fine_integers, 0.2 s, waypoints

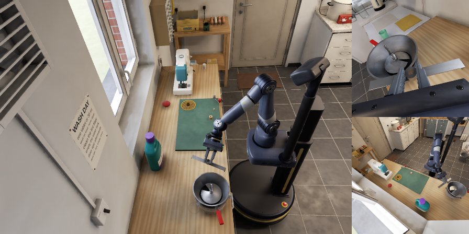R 435 349 205, 27 77 -58, 94 -34 0, 25. Base. Camera 374 1144 1371, 19 -69 -70, -98 -16 -10
43507,34853,20494,-19633,-13844,-10109,2507,0,0,0

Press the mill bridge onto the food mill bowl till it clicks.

42683,40370,21316,-18723,-14621,-9753,0,-1,-2,0
